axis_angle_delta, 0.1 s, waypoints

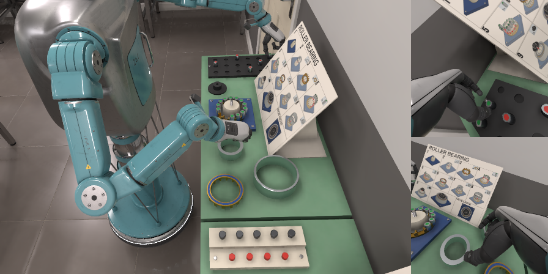R 419 -225 976, 0 42 -91, 100 0 0, 42, tips 15 7 124, 15 86 125, 7 44 74. L 629 314 913, -1 0 -100, -91 41 0, 19, tips 15 -23 124, 16 -71 125, 6 -43 74. Base. Camera 357 -808 1637, -3 67 -75, 100 0 -4

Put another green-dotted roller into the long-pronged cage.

right position: -0.1 -0.1 0.0; rotation: 0.92 0.39 -0.07 0.5; gripper: 4.2; thumb: 0.0 0.0 0.0; index: 0.0 0.0 0.0; middle: 0.0 -0.1 -0.2
left position: 0.1 -0.1 -1.7; rotation: 0.57 -0.24 -0.79 0.2; gripper: 1.9; thumb: 0.0 0.0 0.0; index: -0.1 0.0 0.0; middle: 0.0 0.0 0.0
base: 0.0 0.0 0.0
